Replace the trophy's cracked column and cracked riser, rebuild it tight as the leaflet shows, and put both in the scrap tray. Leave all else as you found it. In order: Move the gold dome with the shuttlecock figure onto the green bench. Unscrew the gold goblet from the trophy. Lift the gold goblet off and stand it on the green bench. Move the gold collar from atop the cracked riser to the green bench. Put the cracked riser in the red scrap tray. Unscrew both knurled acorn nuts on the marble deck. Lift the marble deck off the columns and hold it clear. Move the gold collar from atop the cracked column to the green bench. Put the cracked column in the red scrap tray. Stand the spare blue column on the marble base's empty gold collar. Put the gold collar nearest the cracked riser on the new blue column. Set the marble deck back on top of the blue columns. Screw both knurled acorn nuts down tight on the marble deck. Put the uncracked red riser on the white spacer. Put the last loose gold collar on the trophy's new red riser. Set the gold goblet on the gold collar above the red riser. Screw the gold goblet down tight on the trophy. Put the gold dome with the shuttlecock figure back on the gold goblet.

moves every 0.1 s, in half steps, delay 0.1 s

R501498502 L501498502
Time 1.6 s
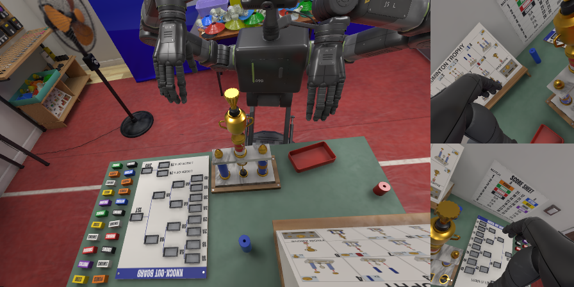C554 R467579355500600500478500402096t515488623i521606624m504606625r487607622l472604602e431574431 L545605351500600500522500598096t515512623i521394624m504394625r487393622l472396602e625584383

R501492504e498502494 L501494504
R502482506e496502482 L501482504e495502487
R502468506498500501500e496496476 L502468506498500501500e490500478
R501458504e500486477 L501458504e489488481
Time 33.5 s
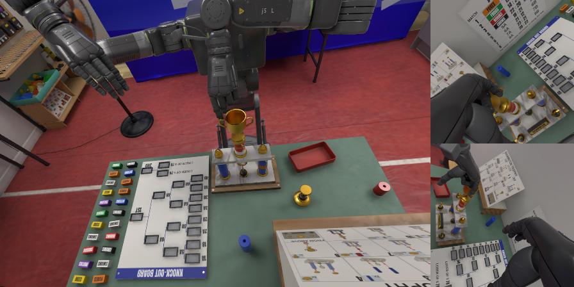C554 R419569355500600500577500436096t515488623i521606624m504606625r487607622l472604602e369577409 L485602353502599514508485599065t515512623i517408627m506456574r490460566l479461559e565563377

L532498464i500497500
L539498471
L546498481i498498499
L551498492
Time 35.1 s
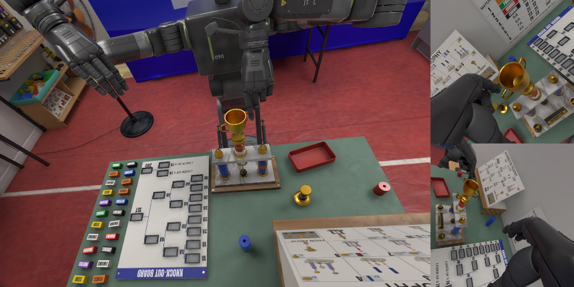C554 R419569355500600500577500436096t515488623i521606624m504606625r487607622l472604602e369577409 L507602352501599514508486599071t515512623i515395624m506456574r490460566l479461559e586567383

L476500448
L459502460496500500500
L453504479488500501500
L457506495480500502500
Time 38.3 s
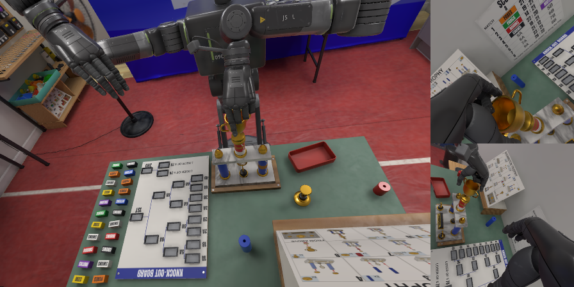C554 R419569355500600500577500436096t515488623i521606624m504606625r487607622l472604602e369577409 L494605343500600500508500600052t515499624i515407627m506456574r490460566l479461559e575566379

Lt500494500i500496498
Lt500494500i500492498
Lt500494500i500491498
Lt500495500
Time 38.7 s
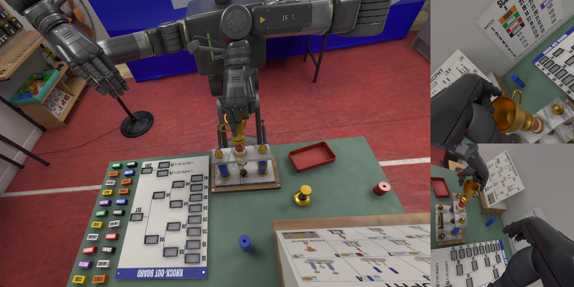C554 R419569355500600500577500436096t515488623i521606624m504606625r487607622l472604602e369577409 L494605343500600500508500600047t515490624i515400626m506456574r490460566l479461559e575566379

Lt500495500
hold
Lt500497500
Lt500499500i500503501
Lt500492500i500511503m500500498r500500498l500499499
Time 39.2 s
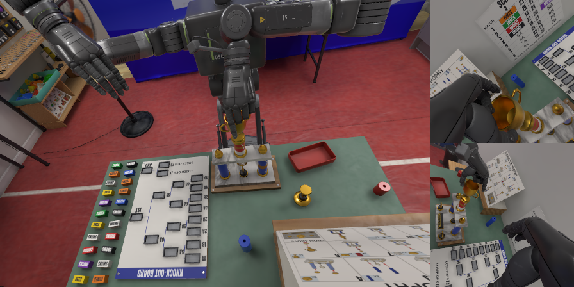C554 R419569355500600500577500436096t515488623i521606624m504606625r487607622l472604602e369577409 L494604343500600500508500600045t515487624i515399625m506456574r490460566l479461559e575566379

Lt501484498i500518503m500500497r500500497l501500497
Lt501480497i500520502m500500497r500500497l501500497
Lt501484497i501514501m500500497r500500497l501499497
Lt501481496i501514500m500500497r500500497l501500497
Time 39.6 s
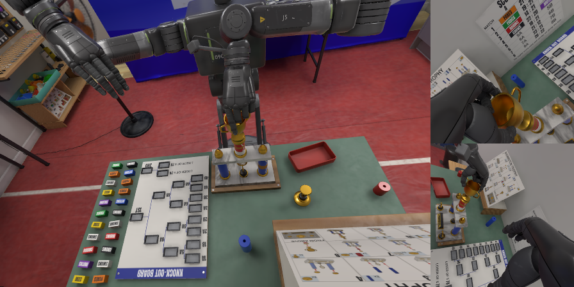C554 R419569355500600500577500436096t515488623i521606624m504606625r487607622l472604602e369577409 L494604343500600501508499600032t515482624i515413628m506456571r490460562l479461556e575566379

Lm500500497r500500497l500500498
Lm500500497r500500497l500500498
L504494500t502481496m500500497r500499497l500499498
Lm500500497
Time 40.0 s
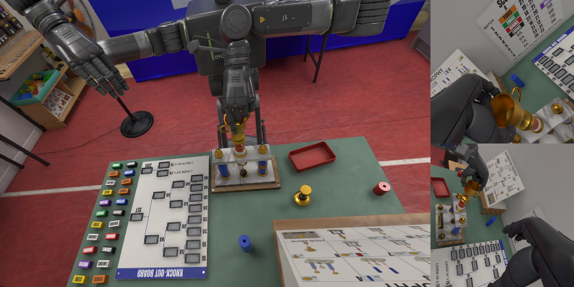C554 R419569355500600500577500436096t515488623i521606624m504606625r487607622l472604602e369577409 L494604343500600501508499600031t515481624i516413628m506456567r490460559l479460553e575566379

hold
L502496502m500499497r500499498l500499499
hold
hold
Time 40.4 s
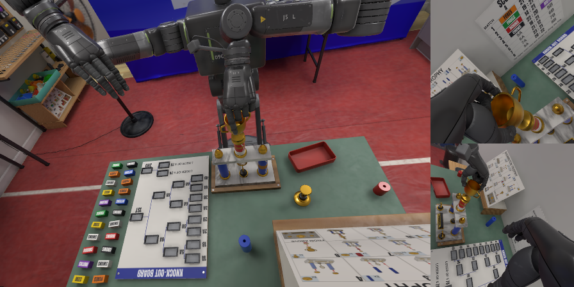C554 R419569355500600500577500436096t515488623i521606624m504606625r487607622l472604602e369577409 L494604343500600501508499600032t515481624i516413628m506455563r490459556l479459551e575566379

L502498502i500513500r499498499l500499499
hold
hold
L502500502
hold
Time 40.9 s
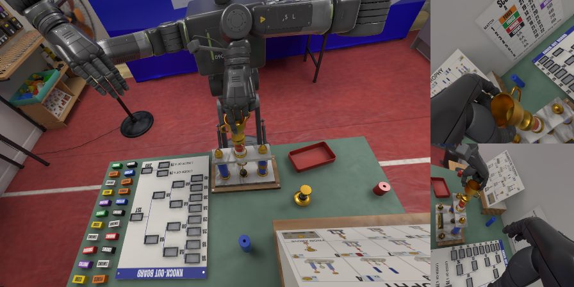C554 R419569355500600500577500436096t515488623i521606624m504606625r487607622l472604602e369577409 L494605343500600501508499600032t515481624i515413627m506455563r490457556l478458551e575566379

hold
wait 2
L502492500
L502488500
L502486502
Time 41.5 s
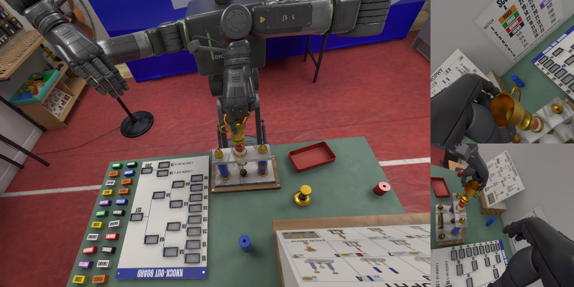C554 R419569355500600500577500436096t515488623i521606624m504606625r487607622l472604602e369577409 L494604343500600501508499600032t515481624i515413627m506455563r490457556l478458551e575566379

Lt501480495i501515499
hold
hold
Lt501482496i501517499
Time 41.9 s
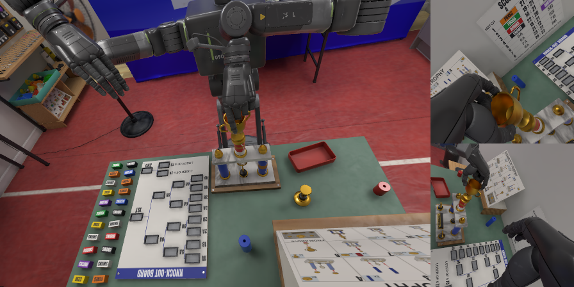C554 R419569355500600500577500436096t515488623i521606624m504606625r487607622l472604602e369577409 L494603343500600500508500600030t515478624i515411626m506455563r490457556l478458551e575566379

L506488501
L512468501
L530462497500504500500
L561486489498510500500
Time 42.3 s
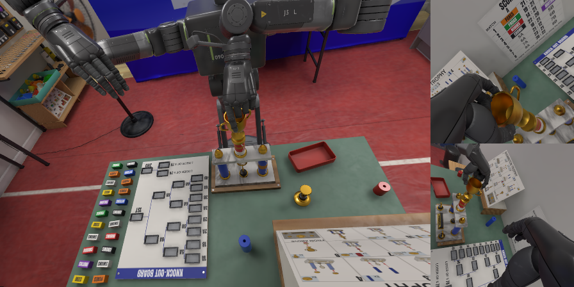C554 R419569355500600500577500436096t515488623i521606624m504606625r487607622l472604602e369577409 L495599342500600500509500600030t515479624i515411626m506455563r490457556l478458551e577564380

L588516482498516500500
L600534480500520500500e593542535
L602540480500520500500e592544544
L598540480500520500500e582546547
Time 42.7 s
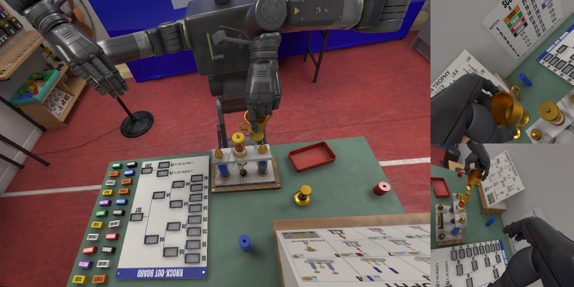C554 R419568355500600500577500436096t515488623i521606624m504606625r487607622l472604602e369577409 L513603338500600500521500598030t515479624i515411626m506455563r490457556l478458551e595573387

L598540478500518500500e574546550
L596538479500518500500
L598542480500518500500
L596548481500520500500
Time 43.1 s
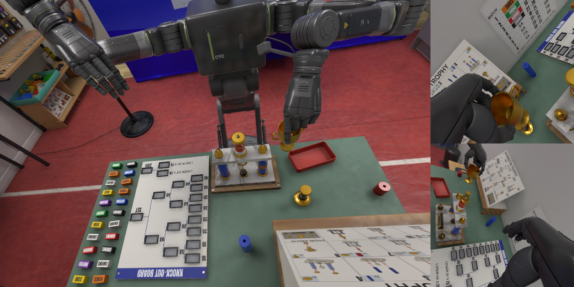C554 R419568355500600500577500436096t515488623i521606624m504606625r487607622l472604602e368577409 L537614332500600500536500593030t515479624i515411626m506455563r490457556l478458551e610582398

L590556481500520500500
L581566485500520500500
L571576486498520500500
L561586487498518500500e522530532
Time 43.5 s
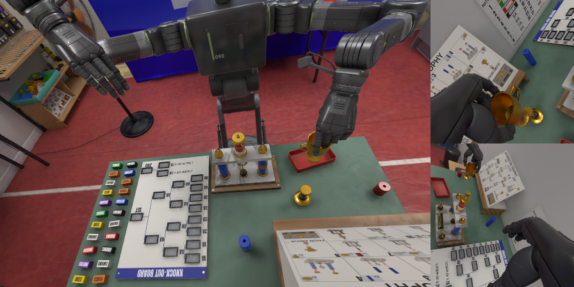C554 R419568355500600500577500436096t515488623i521606624m504606625r487607622l472604602e369577409 L553626329500600500548500588030t515479624i515411626m506455563r490457556l478458551e618591408

L553590490500518500500
L551592492500518500500
L549592490498518500500
L549594490498518500500
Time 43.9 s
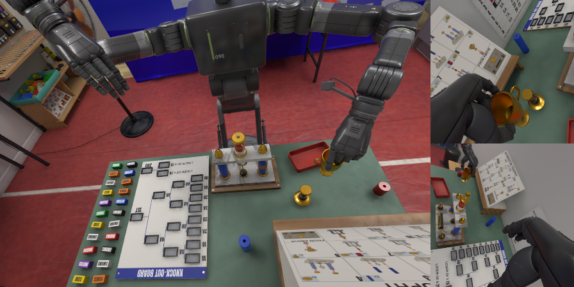C554 R419568355500600500577500436096t515488623i521606624m504606625r487607622l472604602e369577409 L564646326500600500559500581030t515479624i515411626m506455563r490457556l478458551e620598412

L545594493500518500500
L539590493500516500500
L530580495498514500500e491528491
L516562498e493520493
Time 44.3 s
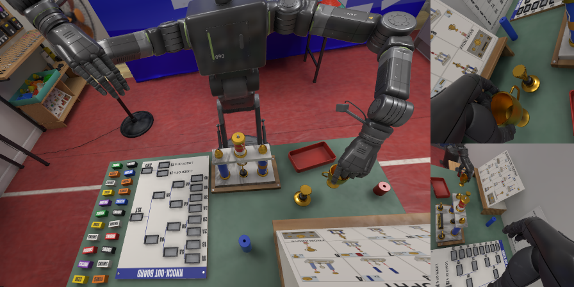C554 R420568355500600500577500436096t515488623i521606624m504606625r487607622l472604602e369577409 L574668324499600500570500572030t515479624i515411626m506455563r490457556l478458551e619605411

L506544501
L500520504
hold
hold
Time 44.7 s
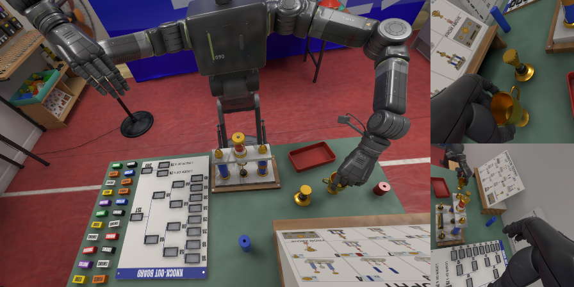C554 R419568355500600500577500436096t515488623i521606624m504606625r487607622l472604602e369577409 L575675324499600500570501571030t515479624i515411626m506455563r490457556l478458551e618607410

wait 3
L498496500
hold
hold
L498496502
hold
hold
L500500502
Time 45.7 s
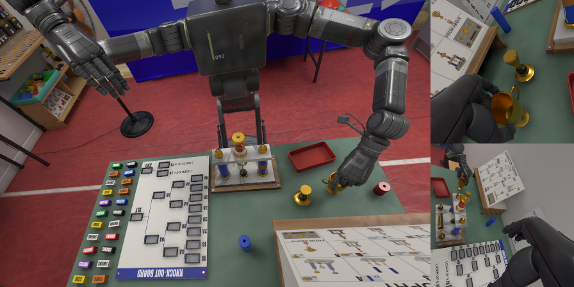C554 R419568355500600500577500436096t515488623i521606624m504606625r487607622l472604602e369577409 L575674323500600500570501571030t515479624i515411626m506455563r490457556l478458551e618607410

L500504502
L500508502
L500510504498500502500
L502510504
